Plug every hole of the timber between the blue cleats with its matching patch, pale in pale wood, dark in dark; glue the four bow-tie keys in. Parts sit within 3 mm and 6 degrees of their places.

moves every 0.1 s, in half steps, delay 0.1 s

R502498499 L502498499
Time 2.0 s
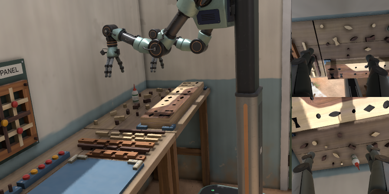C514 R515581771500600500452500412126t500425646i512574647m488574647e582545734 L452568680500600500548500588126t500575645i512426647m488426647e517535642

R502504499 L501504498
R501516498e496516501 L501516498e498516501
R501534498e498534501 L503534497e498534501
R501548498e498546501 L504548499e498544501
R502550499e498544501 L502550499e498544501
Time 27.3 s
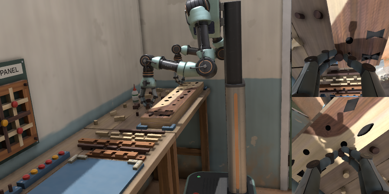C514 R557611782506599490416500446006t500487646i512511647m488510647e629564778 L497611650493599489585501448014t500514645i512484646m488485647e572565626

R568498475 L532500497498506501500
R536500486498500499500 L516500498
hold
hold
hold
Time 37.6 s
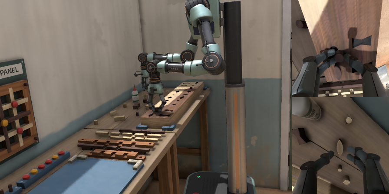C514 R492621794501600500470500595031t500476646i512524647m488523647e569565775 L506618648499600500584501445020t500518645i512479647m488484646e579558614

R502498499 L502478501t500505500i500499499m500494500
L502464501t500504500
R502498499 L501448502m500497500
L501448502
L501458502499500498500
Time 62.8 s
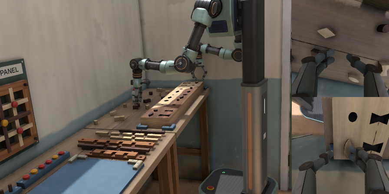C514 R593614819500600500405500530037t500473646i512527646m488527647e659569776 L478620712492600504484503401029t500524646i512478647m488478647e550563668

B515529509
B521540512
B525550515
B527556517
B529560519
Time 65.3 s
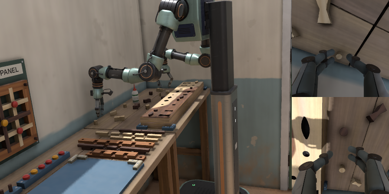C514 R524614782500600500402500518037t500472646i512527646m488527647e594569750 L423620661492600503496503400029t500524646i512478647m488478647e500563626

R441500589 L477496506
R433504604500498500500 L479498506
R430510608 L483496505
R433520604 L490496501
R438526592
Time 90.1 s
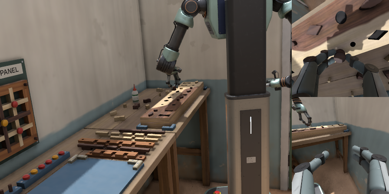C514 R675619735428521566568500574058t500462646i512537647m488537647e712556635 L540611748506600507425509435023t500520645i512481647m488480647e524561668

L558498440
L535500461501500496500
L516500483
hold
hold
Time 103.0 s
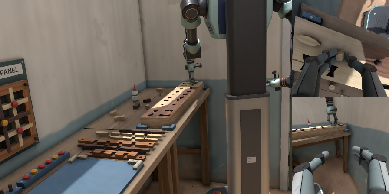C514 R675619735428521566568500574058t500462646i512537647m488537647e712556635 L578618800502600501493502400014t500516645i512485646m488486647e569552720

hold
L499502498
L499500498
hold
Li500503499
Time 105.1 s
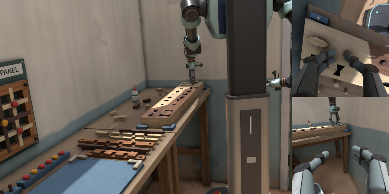C514 R675619735428521566568500574058t500462646i512537647m488537647e712556635 L579616805501600501493501400022t500519645i512481647m488480647e571546727

L485492481500500500500t500502501i500501500m500501500
L467492462t500501501
L454496444498500501500
L455506444t500499500
L466510460
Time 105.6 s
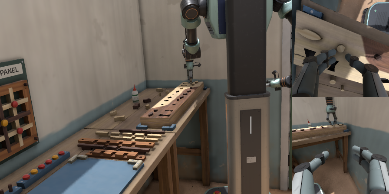C514 R675619735428521566568500574058t500462646i512537647m488537647e712556635 L573615799501600500493501400022t500521646i512481647m488481647e568553719

L482508478
hold
hold
hold
hold
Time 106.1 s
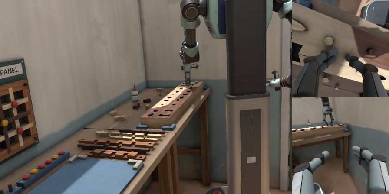C514 R675619735428521566568500574058t500462646i512537647m488537647e712556635 L569617794501600500493500400022t500520646i512481647m488481647e565557714

hold
hold
L499498496
hold
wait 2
B502499503
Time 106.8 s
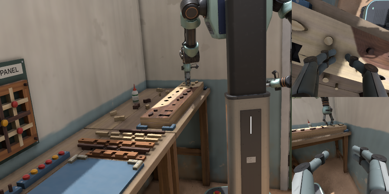C514 R675619735428521566568500574058t500462646i512537647m488537647e712556635 L569617793501600500493500400022t500520646i512481647m488481647e565557714

B509497514
B518493529
B528490544
B537488558
B543487567
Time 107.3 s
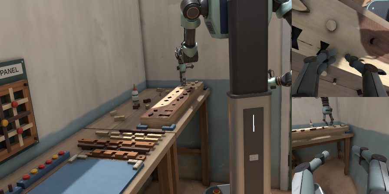C514 R670619747422521559561500580058t500462646i512537647m488537647e715556648 L558616795501600500502500400022t500520646i512481647m488481647e563557716

B547485573
B547485574
B546486572
B543487568
B537489560
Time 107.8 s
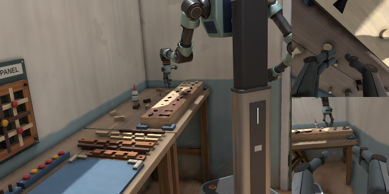C514 R648619784409521535536500593058t500462646i512537647m488537647e719556705 L527617800501600500530500405022t500520646i512481647m488481647e553557724

B530491548
B520494532
B510496516
hold
hold
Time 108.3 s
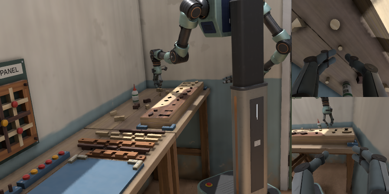C514 R637619796406521525526500597058t500462646i512537647m488537647e716556724 L515617799501600500540500408022t500520646i512481647m488481647e549557726

hold
hold
hold
R498500501 L501524502
L503546497
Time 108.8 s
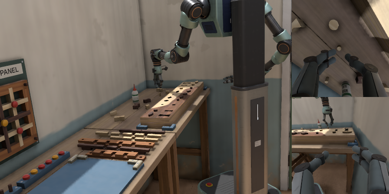C514 R637619795406521526526500597058t500462646i512537647m488537647e715556724 L515617799501600500539500408022t500520646i512481647m488481647e549557726

L507556494
L505552496t500494500i500505500m500505500
L501538498i500506500m500506500
L499524498t500494500m500506500
L499512498t500493500i500506500m500506500
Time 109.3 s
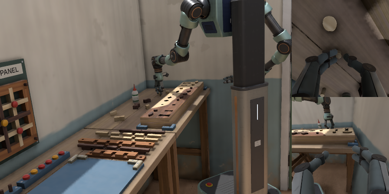C514 R637619795406521526526500597058t500462646i512537647m488537647e716556724 L516630798501600500540500408011t500515646i512486647m488486647e549556727

Lt500494500i500506500m500506500
Lt500499499i500503499m500501499
L501496496t500496497i500503498m500504498
L502488491t500494497i500503498m500505498
L503476482t500494498i500502499m500503499
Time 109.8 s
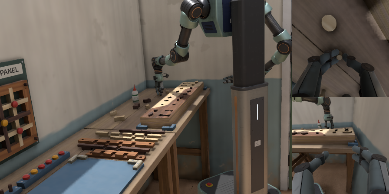C514 R637619795406521526526500597058t500462646i512537647m488537647e716556724 L516631798500600500540500408007t500513646i512489647m488488647e549556727

L508458461502500501500m500503499
L516442438503500503500t500496498
L523436419505500503500t500495498i500503499m500504498
L526434408505500503500i500504499m500505498
L527444393505500503500t500494498i500504498
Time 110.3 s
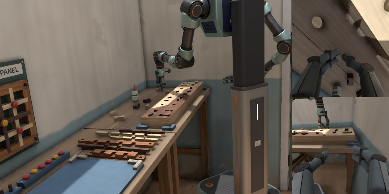C514 R637619795406521525526500597058t500462646i512537647m488537647e716556724 L521616782498600504540504408007t500512646i512488647m488488647e557566709

L529456386504500501500
L533474379506500500500
L535486370507500502500m500505498
L535496372507502502500
L533500379505500503500
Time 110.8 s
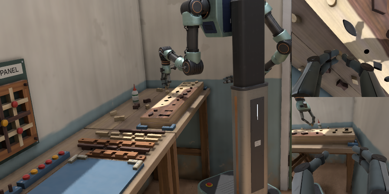C514 R637619795406521525526500597058t500462646i512537647m488537647e715556724 L529610752496599510539511409006t500511646i512489646m488488647e564570675

L527500401505500503500
L517500435
L509500464502500499500
hold
hold
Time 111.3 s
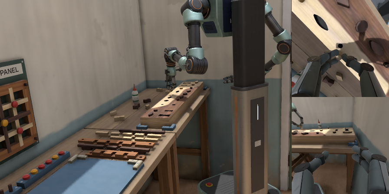C514 R637619795406521526526500597058t500462646i512537647m488537647e715556724 L533610736495599513539514409006t500511646i512489646m488488647e563565656

hold
hold
hold
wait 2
L498500499
hold
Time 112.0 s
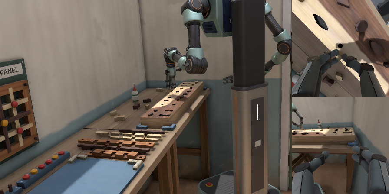C514 R637619795406521526526500597058t500462646i512537647m488537647e715556724 L533610736495599513539514409006t500511646i512489646m488488647e563564655

L499500498
hold
hold
L513514509505500503500
L523528516508500506500
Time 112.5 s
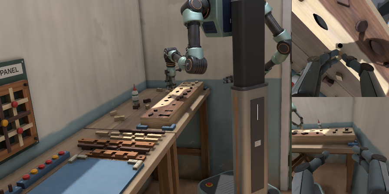C514 R637619795406521526526500597058t500462646i512537647m488537647e716556724 L533611736495599513539514409006t500511646i512489646m488488647e565565656

L522526513508500506500
L510516506
L500510500
L497512497
L499508496
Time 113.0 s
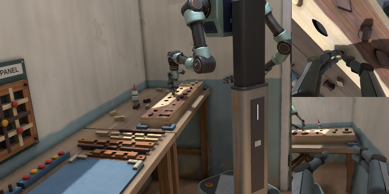C514 R637619795406521526526500597058t500462646i512537647m488537647e716556724 L536616739492598517538519410006t500511646i512489646m488488647e574565657

L502504493
L503502495495500497500
L501502498491500496500t500496498i500503499
L497502503483500492500
L495506505479500491500
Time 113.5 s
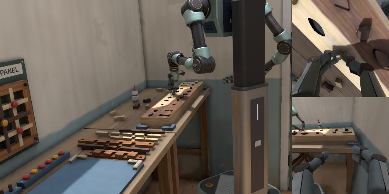C514 R637619795406521526526500597058t500462646i512537647m488537647e715556724 L537617738493599513539515409006t500512646i512488646m488489647e573566660

L495508505484500494500
L499508502
L500504500
hold
Lt500495498m500505498
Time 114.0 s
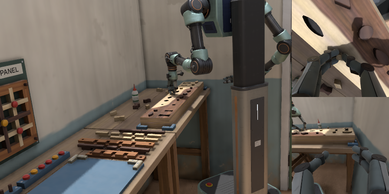C514 R637619795406521526526500597058t500462646i512537647m488537647e715556724 L536619739497600504539505408006t500511645i512488646m488489647e572567665

hold
L500502500t500496499m500504499
Lt500499500i500501500m500501500
L500504500t500501500i500499500m500499500
L500502500t500502500i500498500m500498500
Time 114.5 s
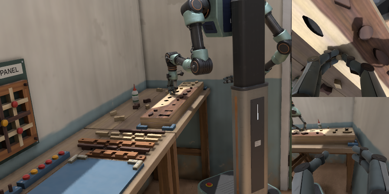C514 R637619795406521526526500597058t500462646i512537647m488537647e715556724 L536619739497600504539505408007t500511645i512488646m488488647e572567665

L500498500t500504500i500497500m500497500
L499486502i500497500
L497476505t500504501m500498500
L490478517i500499500
L485488529t500502500
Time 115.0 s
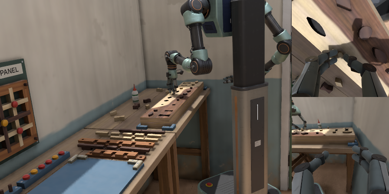C514 R637619795406521526526500597058t500462646i512537647m488537647e715556724 L536616740497600504539505408014t500516645i512484647m488485647e572568666

L487504522t500501500
L496514507
L500512500
Lt500502501
Lt500503502
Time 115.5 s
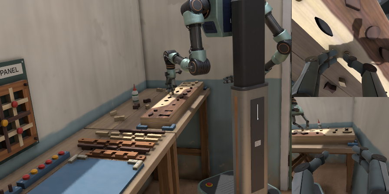C514 R637619795406521526526500597058t500462646i512537647m488537647e715556724 L534616744497600504539505408013t500515644i512484647m488484647e570569670

L499508498t500504502
L500506500t500509502i500496500m500496499
L497500505t500518502i500489500m500489500
L492494515t500520502m500490500
L478488541499500498500t500518501
L464484572t500511500
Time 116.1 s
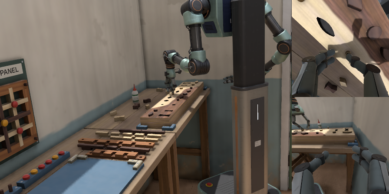C514 R637619795406521526526500597058t500462646i512537647m488537647e716556724 L533615746497600504539505408038t500530646i512476647m488475647e567570675

L456486603498500499500t500498500
L457494622t500493500
L468500633498500499500
L481502636
L501508632
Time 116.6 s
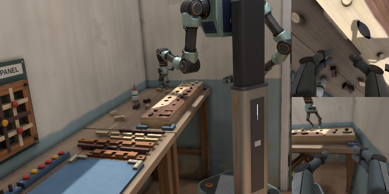C514 R637619795406521526526500597058t500462646i512537647m488537647e716556724 L524614771499600502539502408039t500530646i512474647m488474647e560569700

R501498498 L516516626500500500500
L528522617499500498500
L535524611
L531520581500500500500
L521512552500500500500
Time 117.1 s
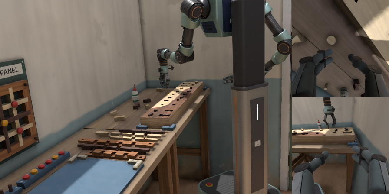C514 R637619795406521526526500597058t500462646i512537647m488537647e716556724 L528618804500600500539500408038t500529646i512473647m488474647e557556730

L510506522
hold
L501500498
hold
hold
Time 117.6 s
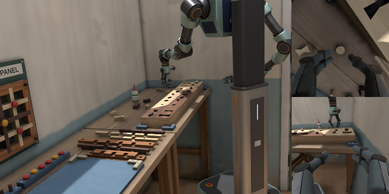C514 R637619795406521526526500597058t500462646i512537647m488537647e716556724 L531620811500600500539500408038t500529646i512473647m488474647e557551737

L499518498
L499536496
L501544496
L501540496t500495500i500504500m500505500
L499530498t500494500i500505500m500506500
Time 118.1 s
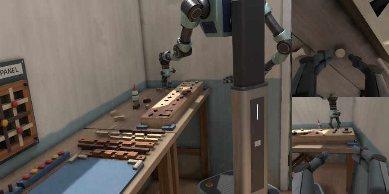C514 R637619795406521526526500597058t500462646i512537647m488537647e716556724 L531626811500600500539500408038t500529646i512473647m488474647e556550738

L499520498t500494500i500505500
L499508498t500494500i500505500m500506500
Lt500494500i500505500m500506500
Lt500496500i500505500m500506500
L499496496t500499499i500502500m500501499
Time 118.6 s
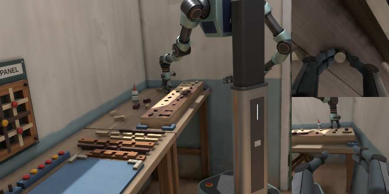C514 R637619795406521526526500597058t500462646i512537647m488537647e716556724 L531631811500600500539500408024t500521646i512480647m488481648e554549739

L497490490t500495498i500502499m500504498
L497480480500504500500t500491497i500503499m500506498
L495468458498508501500m500506498
L493460436498512501500t500493498i500504499
L488454412496516501500
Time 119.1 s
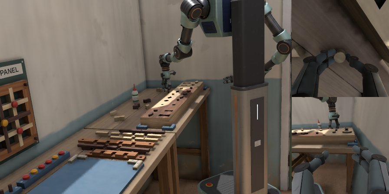C514 R637619795406521526526500597058t500462646i512537647m488537647e716556724 L530628808500600500537500407022t500520646i512480647m488481647e557553734

L486452398496518501500
L485450386496520501500
L485450380494522500500
L482456376494524500500
L481464372494526500500
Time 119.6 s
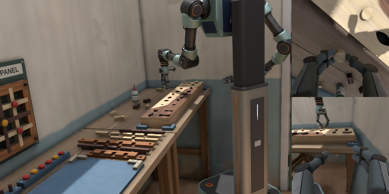C514 R637619795406521525526500597058t500462646i512537647m488537647e716556724 L527616782499600497521498402022t500520646i512480647m488481647e562566712

L483476370494526500500
L483488370492524500500
L482498366492524500500
L482500366493526498500
L482500368493526498500
